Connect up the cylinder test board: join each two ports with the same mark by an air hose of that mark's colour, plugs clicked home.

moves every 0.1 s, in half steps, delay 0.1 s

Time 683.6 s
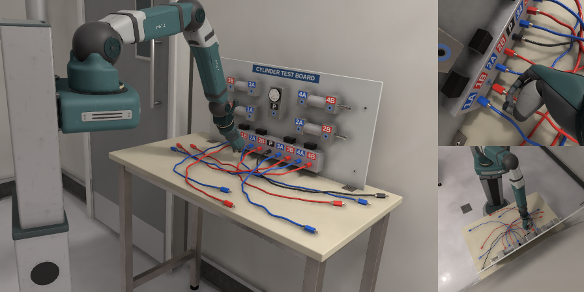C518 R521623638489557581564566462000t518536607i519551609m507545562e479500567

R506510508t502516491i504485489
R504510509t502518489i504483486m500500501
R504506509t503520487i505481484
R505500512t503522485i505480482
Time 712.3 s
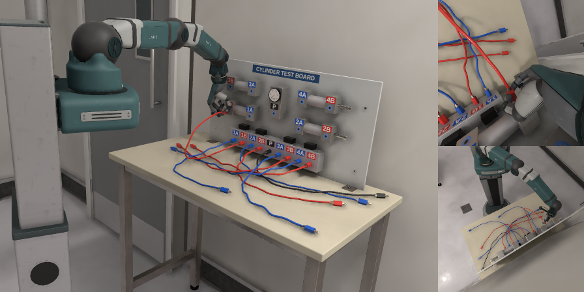C518 R514595658562578491431560541002t521535605i519559608m506545562e466515576

Rt501516491i504483489
Rt500518490i504481488
Rt500520488i505479486
hold
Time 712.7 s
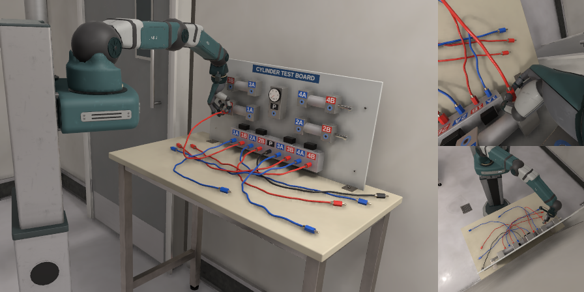C518 R514595658562578491431560541001t522536604i518559607m506545562e466515576

R500498500495502503500
R495498495490504506500
R488498489
R487492486498502501500t500518489i504480486
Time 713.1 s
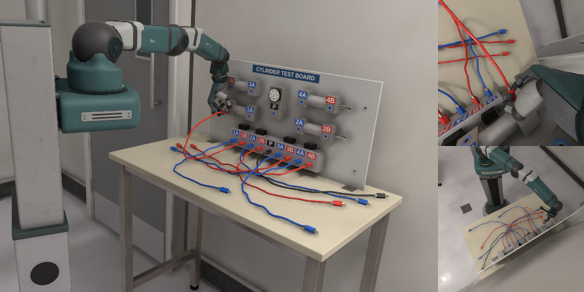C518 R514595658561579488431560540001t522536604i518559608m506545562e466521577

R490488489t500514492i504484489
Rt499510494i502487492m500500499
Rt499507497i502490495
Ri500490494
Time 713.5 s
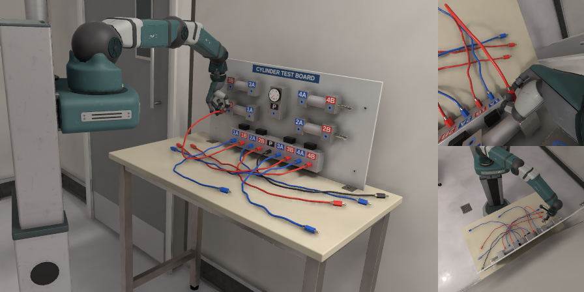C518 R512594656560579487431560540001t521536605i521559608m506545562e466514577

Ri495490493
hold
Ri500490494m500500501
R499500498
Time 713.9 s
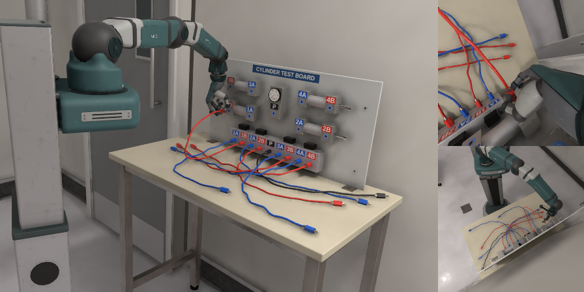C518 R512594656560579487431560540002t520535605i520559608m506545562e466514577

hold
Rt502509495i502491495
hold
hold
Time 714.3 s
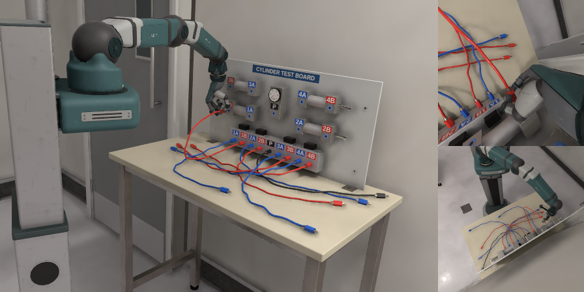C518 R511594656560579487431560540002t521534605i518558608m506545562e466513577

hold
hold
hold
hold
R505502505507498498500
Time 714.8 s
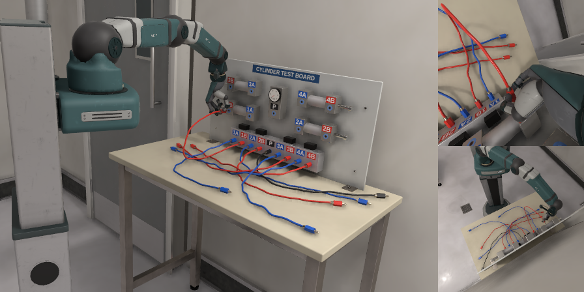C518 R511594656560579487431560540002t522535605i519558608m506545562e466513577

R506504508512496495500
R506504508
R504504507
R504508507
